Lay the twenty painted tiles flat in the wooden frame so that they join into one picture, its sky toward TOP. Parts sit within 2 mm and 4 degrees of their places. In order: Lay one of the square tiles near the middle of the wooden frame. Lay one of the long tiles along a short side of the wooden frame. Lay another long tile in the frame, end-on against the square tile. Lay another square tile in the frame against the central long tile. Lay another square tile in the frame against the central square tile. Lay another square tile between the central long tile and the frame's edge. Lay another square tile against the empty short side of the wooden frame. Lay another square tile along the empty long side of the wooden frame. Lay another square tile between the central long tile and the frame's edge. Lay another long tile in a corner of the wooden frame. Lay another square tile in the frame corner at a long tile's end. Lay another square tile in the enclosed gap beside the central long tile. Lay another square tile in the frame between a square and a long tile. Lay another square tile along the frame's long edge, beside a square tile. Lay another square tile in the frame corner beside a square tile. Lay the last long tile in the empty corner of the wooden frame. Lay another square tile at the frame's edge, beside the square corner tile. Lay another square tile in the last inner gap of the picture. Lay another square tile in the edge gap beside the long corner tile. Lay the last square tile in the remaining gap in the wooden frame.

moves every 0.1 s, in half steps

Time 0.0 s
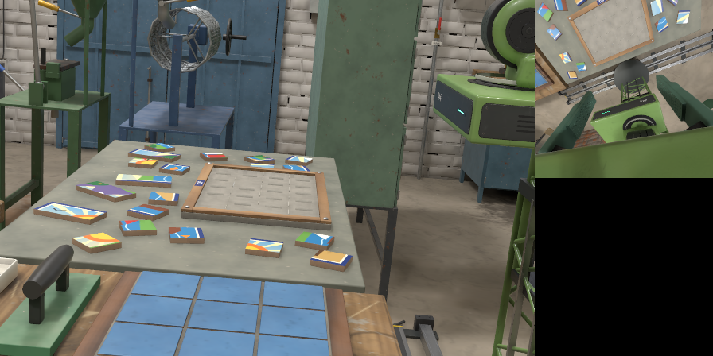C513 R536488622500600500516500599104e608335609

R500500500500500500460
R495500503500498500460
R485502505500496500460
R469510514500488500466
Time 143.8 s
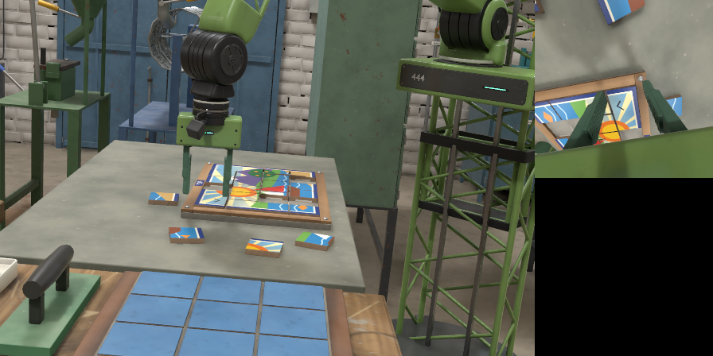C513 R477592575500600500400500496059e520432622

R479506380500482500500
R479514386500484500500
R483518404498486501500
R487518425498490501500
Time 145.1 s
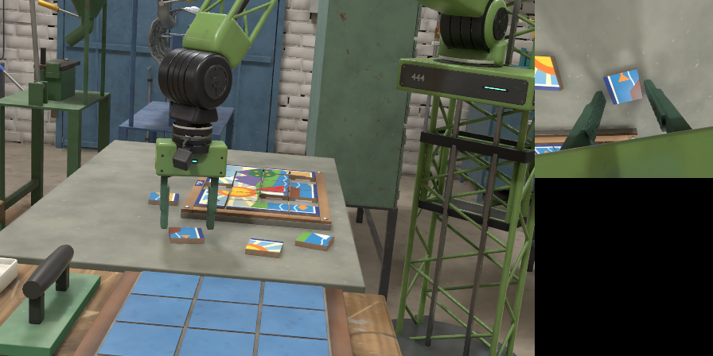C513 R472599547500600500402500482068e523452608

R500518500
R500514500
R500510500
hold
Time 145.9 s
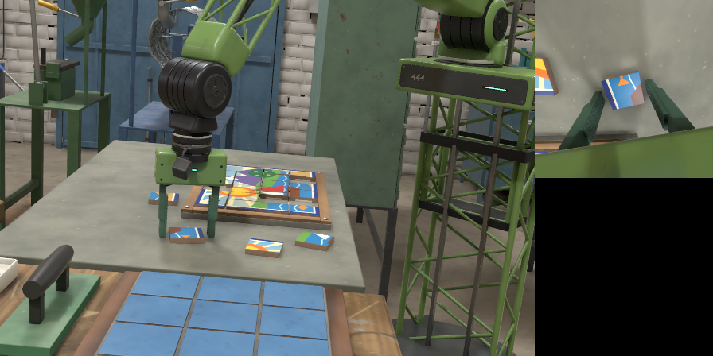C513 R472602547500600500402500482065e523454607

R500500500
hold
hold
hold
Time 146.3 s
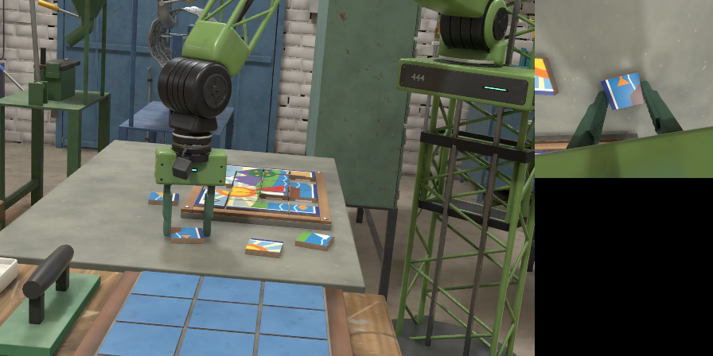C513 R472602547500600500402500482054e523454607

R500498500
R500490500
R500478500
R504466503
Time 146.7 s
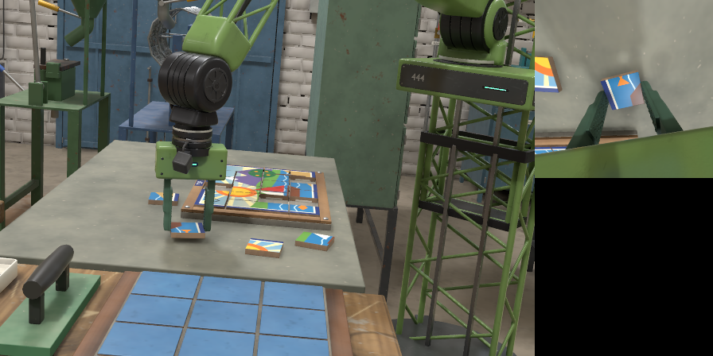C513 R472599547500600500402500482054e523452608

R509460509
R526460527500504500500
R546468547500506500500
R568482565502508499500
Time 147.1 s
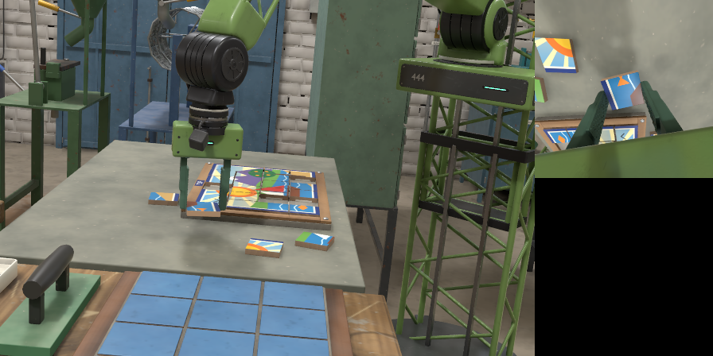C513 R479591554499600499401499485054e526441611

R581494579502510499500
R587500587502510499500
R591498590501510497500
R591500590501512497500
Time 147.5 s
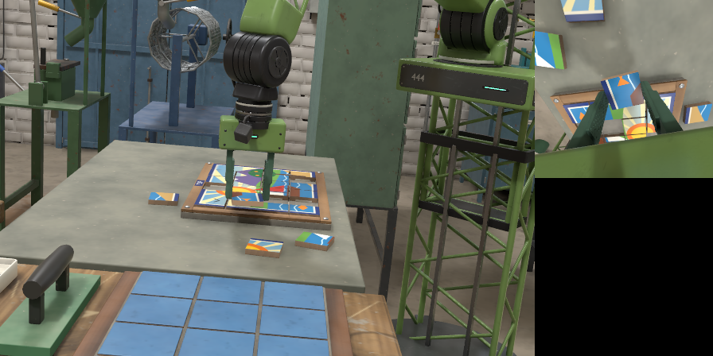C513 R498591573500600500400500493054e532427615

R591500590500512500500
R587504587500510500500
R584508584502510499500
R571510571502508499500
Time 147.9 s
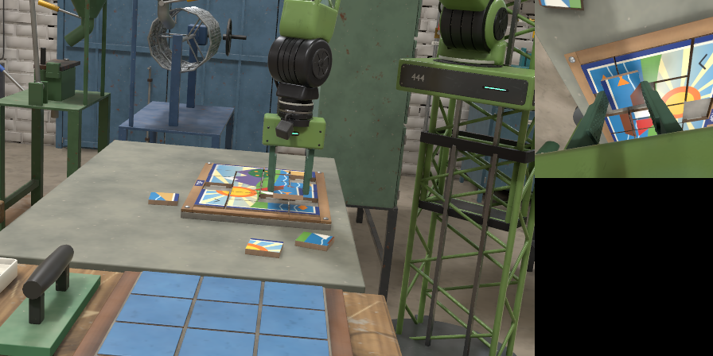C513 R517592592499600499400499501054e536418617

R554512554502506499500
R534512535502504499500
R517510518
R508504507499502498500
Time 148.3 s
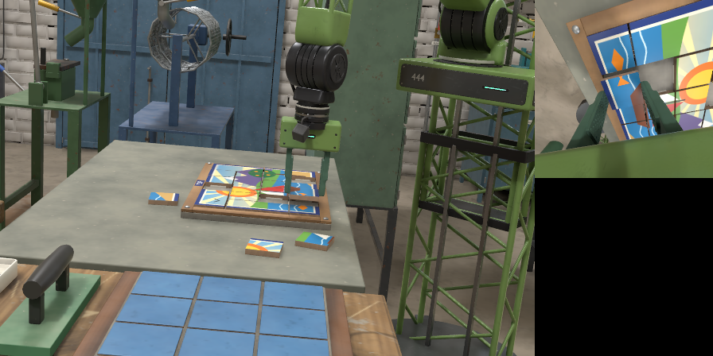C513 R523595599500600500400500503054e537418617

hold
hold
hold
R500508500
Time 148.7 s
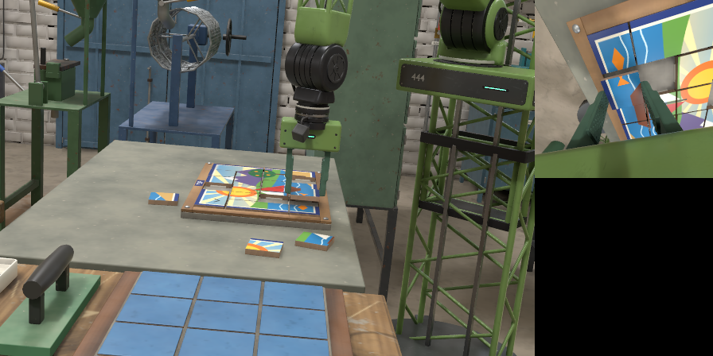C513 R523595599500600500400500504054e537418617

R499514498
R499518498
R500516500
R500512500
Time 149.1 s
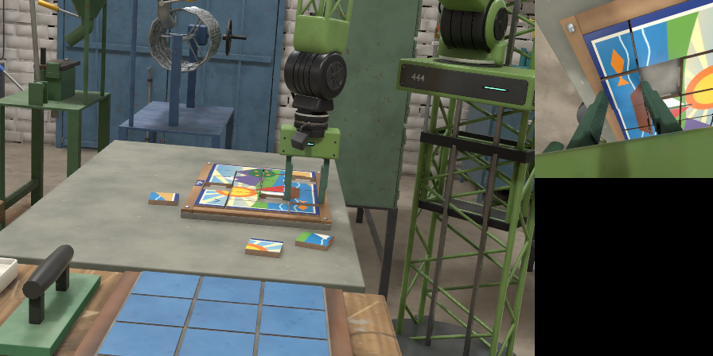C513 R523598599500600500400500504054e536421615

R500508500
hold
hold
hold
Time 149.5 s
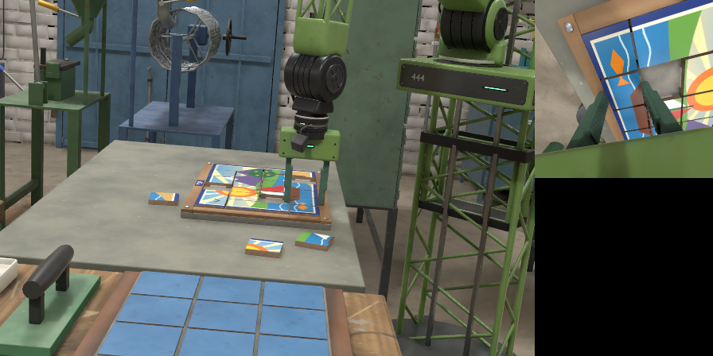C513 R523599599500600500400500504054e536422615

R500500500501500502510
R500500500501500502506
hold
hold
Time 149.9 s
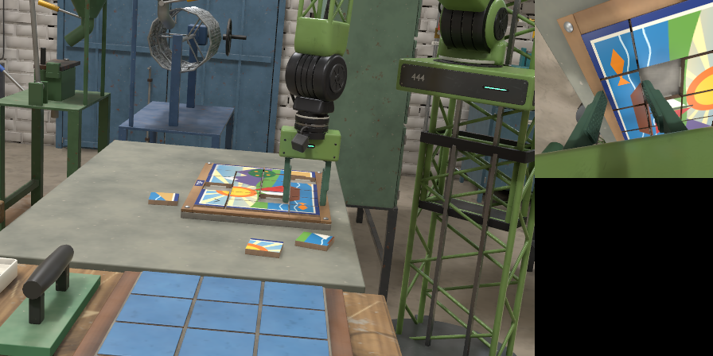C513 R523599599500600500400500504060e536422615

R500498500
R500492500
R500484496500502500500
R501476488
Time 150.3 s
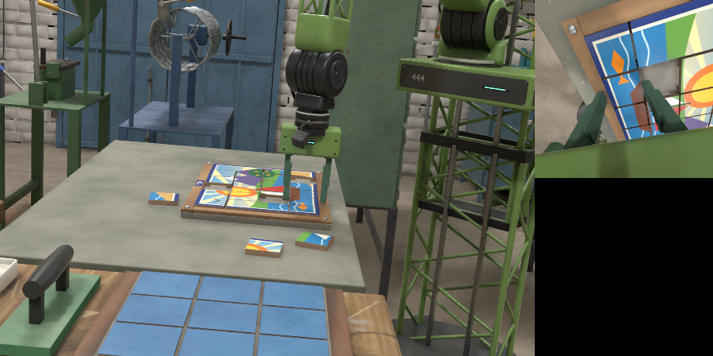C513 R523597598500600500400500505060e537420615

R501474469500506500500
R503478441500510500500
R505486412500514500500
R505494389500518500500
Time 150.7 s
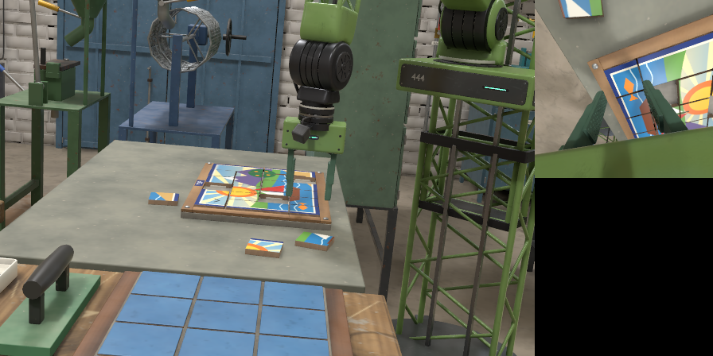C513 R524593586500600500401500511060e543418612

R505502378500520500500
R505510378500520500500
R504514392500518500500
R505518412498516501500
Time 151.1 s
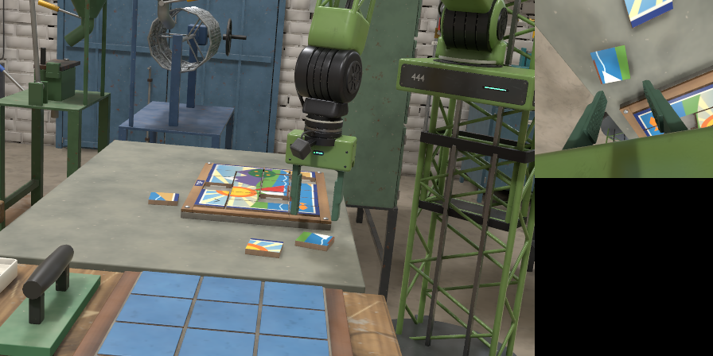C513 R526595559500600501404500527060e550426602

R501518437497512499500
R501516464
R499510485498502501500
R500504496
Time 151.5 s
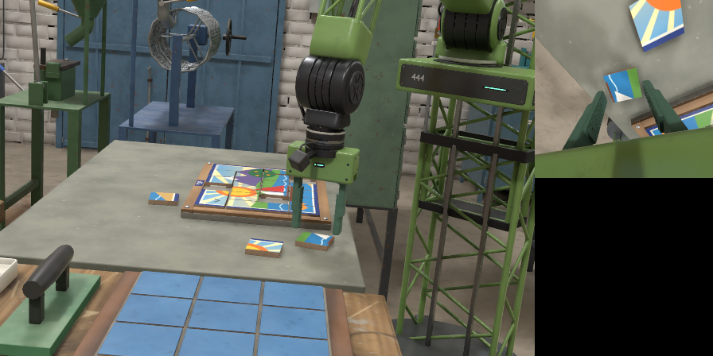C513 R526597552500600500405500531060e552431598

hold
R500500500
hold
hold
hold
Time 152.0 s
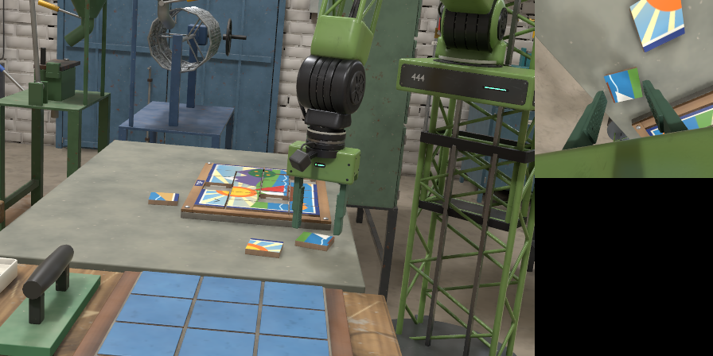C513 R526597552500600500405500531060e552431598

R500508500500500500508
R500516500
R500520500
R500516500
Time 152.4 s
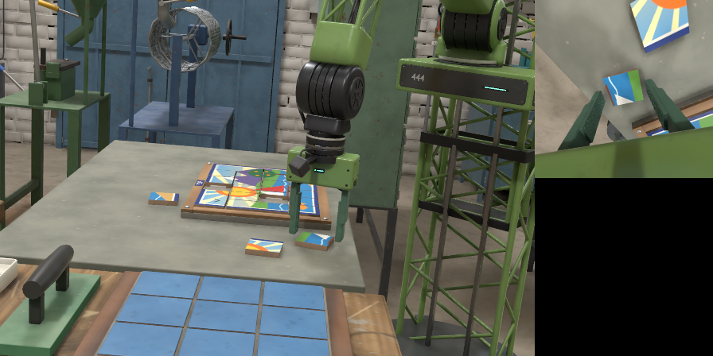C513 R526600552500600500405500531068e552434597

R500512500
R499508498
hold
R500500500
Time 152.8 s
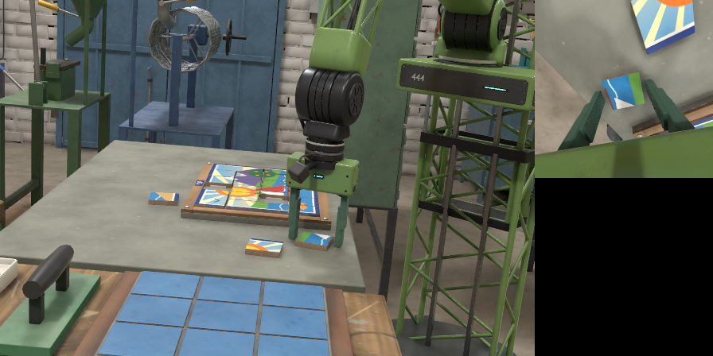C513 R526602551500600500405500531068e551435596

hold
hold
R500500500500500500475
hold
hold
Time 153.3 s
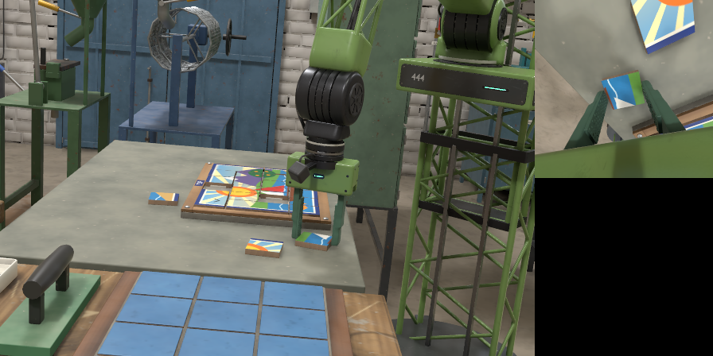C513 R526602551500600500405500531057e551435596

hold
hold
hold
R500498500
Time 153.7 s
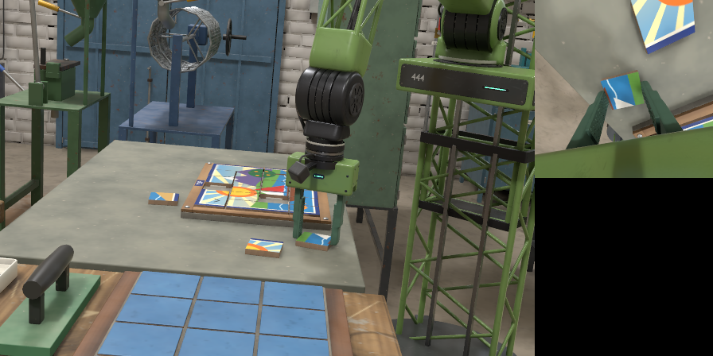C513 R526602551500600500405500531054e551435596

R500490500
R498478501
R498466505
R495458513502498499500
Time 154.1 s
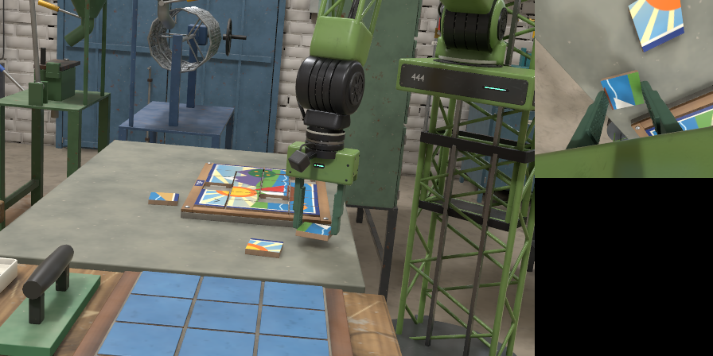C513 R526597552500600500405500531054e552432598

R487462539502492499500
R476470571500488500500
R466484602500484500500
R459494619500480500500
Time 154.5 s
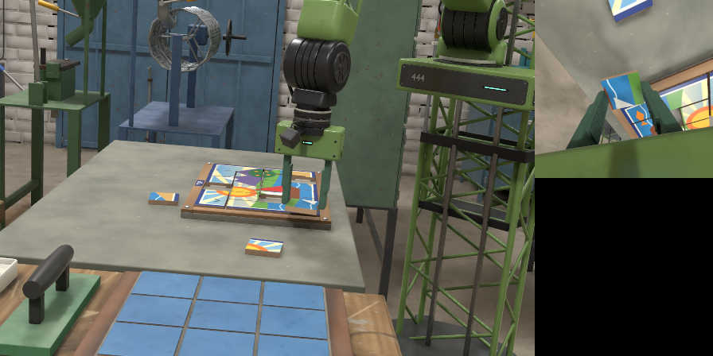C513 R520591569500600500402500521054e547423606

R456504627502478499500
R457508624502480499500
R464510606500482500500
R472510582500486500500
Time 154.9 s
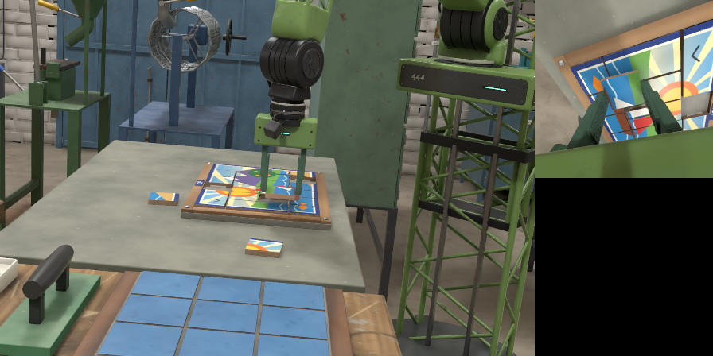C513 R511593594500600499400500507054e534419619

R483510552502492499500
R491508528502496499500
R498504510
hold
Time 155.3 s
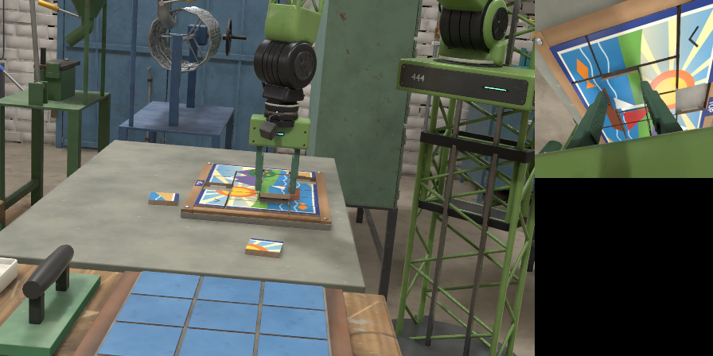C513 R509594599500600500400500504054e529420622

hold
R499506498
R500512500
R500514500
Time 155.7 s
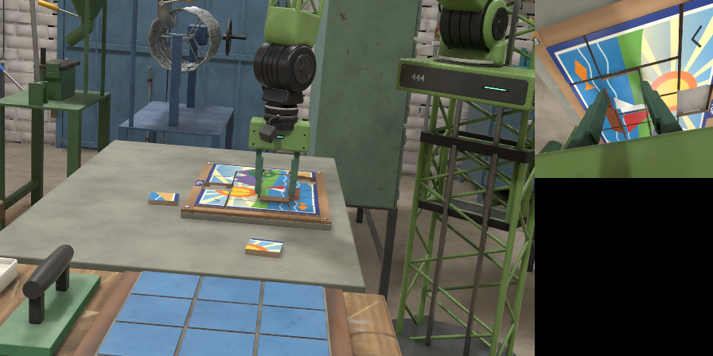C513 R509596599500600500400500504054e529421622

R500512500
R500510500
R500508500
hold
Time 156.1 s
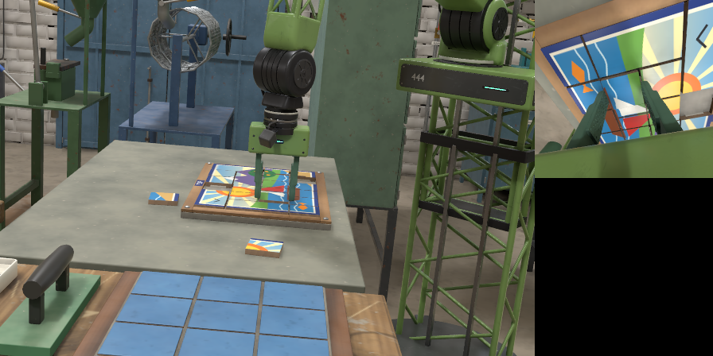C513 R509598599500600500400500504054e528423621

hold
hold
R500500500500500500510
R500500500500500500506
hold
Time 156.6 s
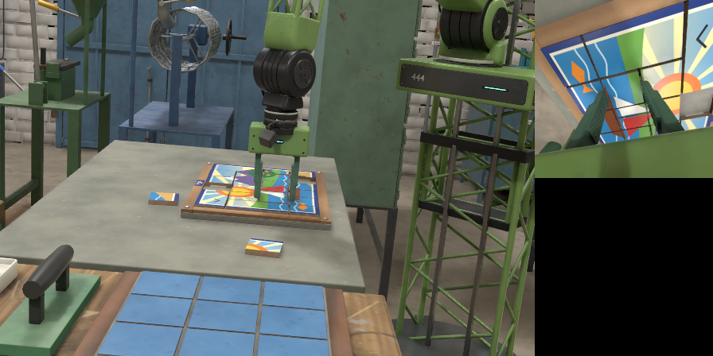C513 R509598599500600500400500504059e528423621

hold
R500498500
R500494500
R500486496
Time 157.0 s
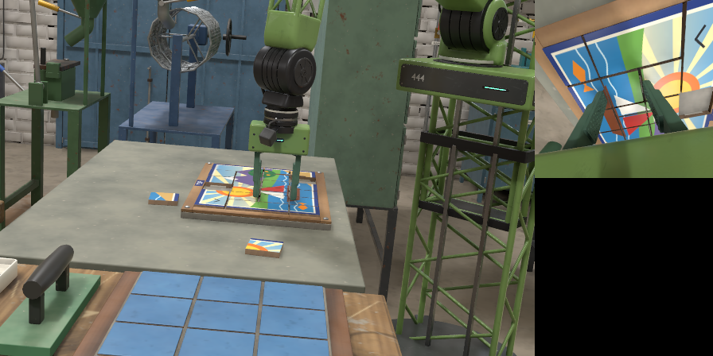C513 R509597599500600500400500504060e528422621

R499480489
R496478469
R494480441500502500500
R493488410500504500500
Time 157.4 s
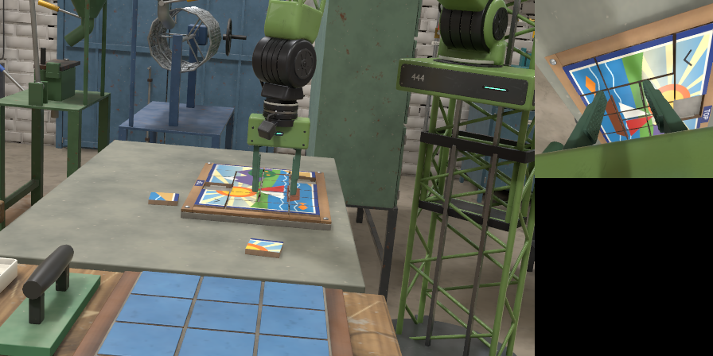C513 R508593590500600500400500505060e532420620

R492496389500506500500
R491500378500506500500
R489500375498506501500
R489504375498506501500
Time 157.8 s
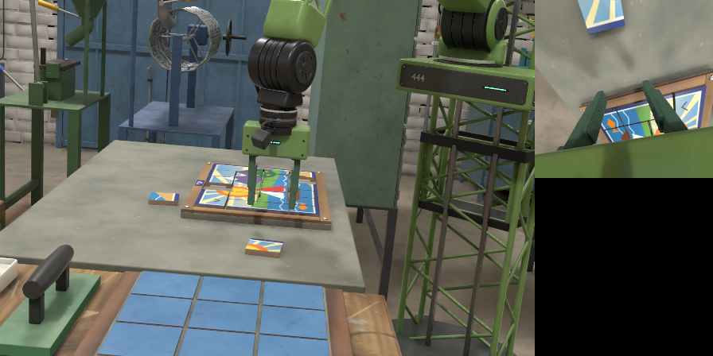C513 R506592563500600500400500510060e538427610

R489510379498506501500
R493516391500506500500
R493518410
R494518436498502501500
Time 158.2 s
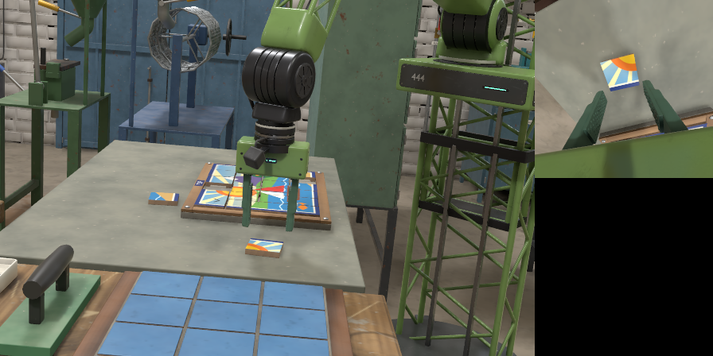C513 R505596541501600501401500513060e542439600

R496516464
R497508484
R499504494
hold
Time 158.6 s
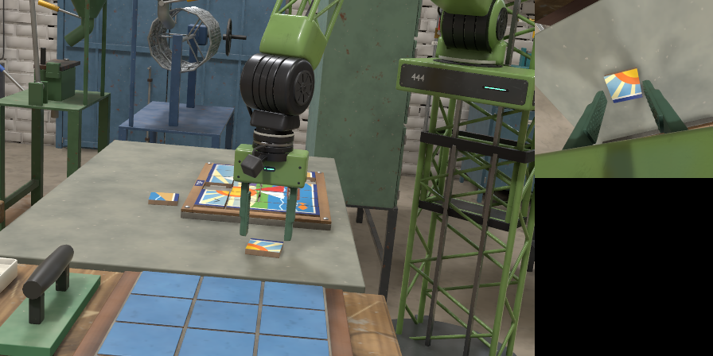C513 R505597538500600500401500513060e543443598

hold
hold
R500508500500500500508
R500516500
R500520500
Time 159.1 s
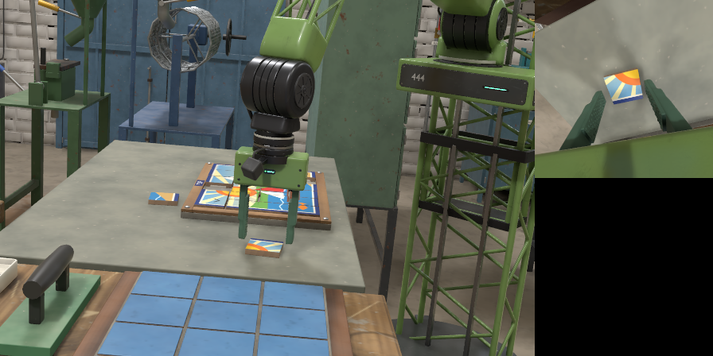C513 R505599538500600500401500513068e542444597

R500516500
R500512500
R500508500
R500504500
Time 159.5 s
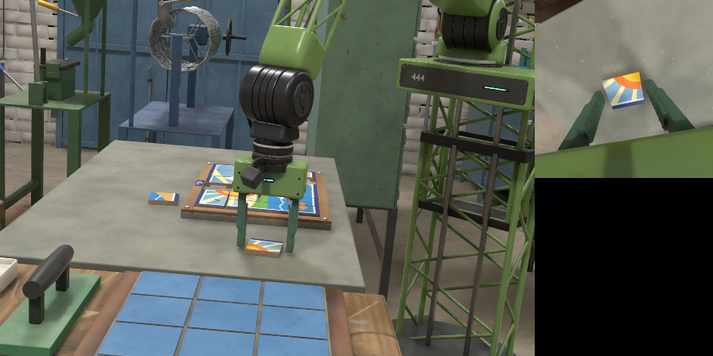C513 R505602538500600500401500513068e542446597

hold
hold
R500500500500500500475
hold
hold
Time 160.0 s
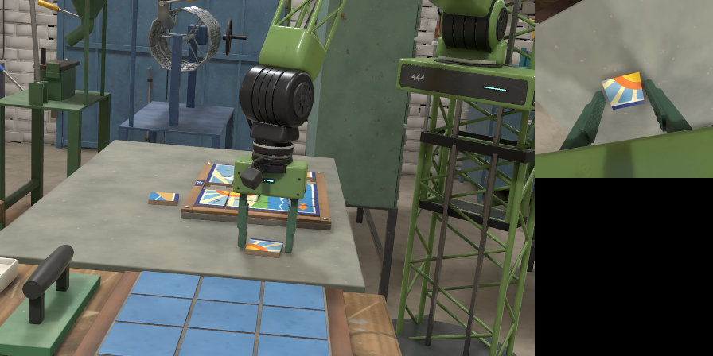C513 R505602538500600500401500513060e542446597

hold
hold
hold
R500494500
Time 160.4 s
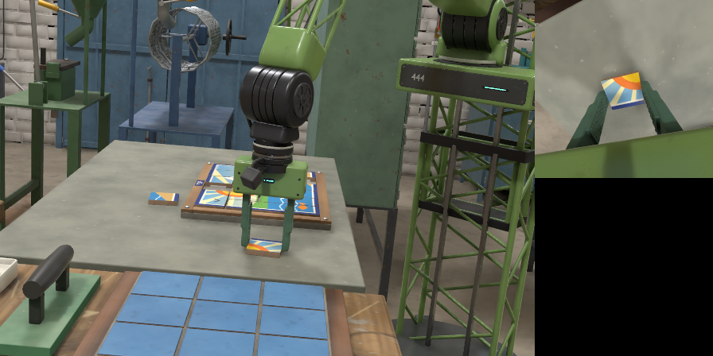C513 R505602538500600500401500513054e542446597

R500486500
R499472503
R497460508500496500500
R492458526500484500500
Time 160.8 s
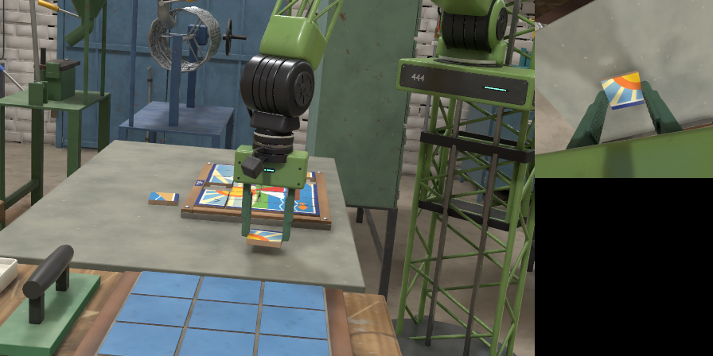C513 R504597539500600500401500512054e542442598

R484466554500466500500
R474476581500450500500
R470488600500440500500
R469498608502436499500
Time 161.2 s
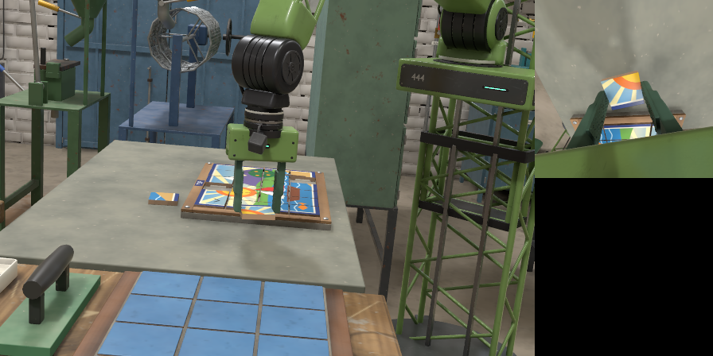C513 R500591552500600499401500484054e537432607

R469500608502434499500
R468498606500432500500
R468498606500432500500
R467502608503434501500
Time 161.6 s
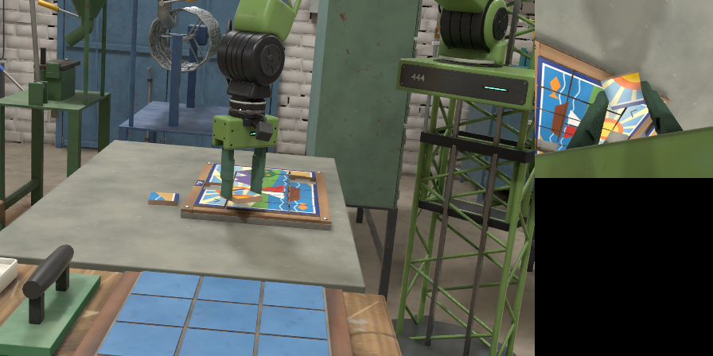C513 R492591578500600499426500433054e528426619

R466502607503434501500
R468502606500434500500
R470504605500434500500
R473510597500440500500
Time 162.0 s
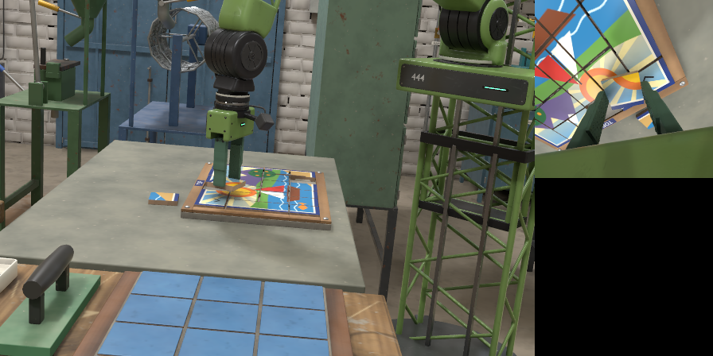C513 R486592598500600500461499408054e518422632

R476510584502448499500
R482510560502462499500
R489510534500478500500
R495506513
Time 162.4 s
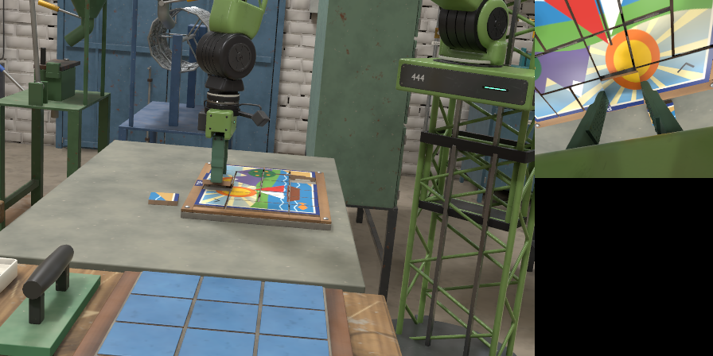C513 R481594614500600500495500400054e511422639

R498502505500498500500
hold
hold
R499506498
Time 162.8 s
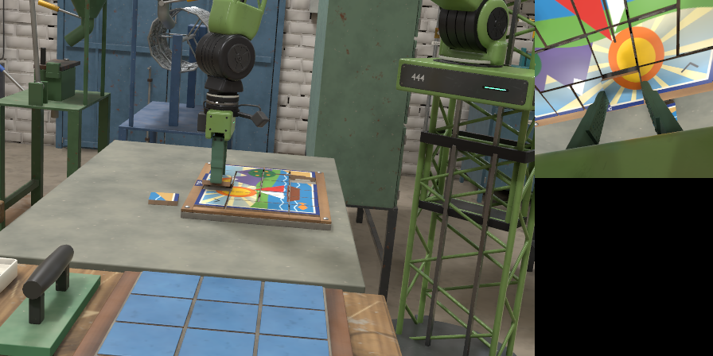C513 R480595615500600500496500400054e511422640

R499510498
R500514500
R500512500
R500510500
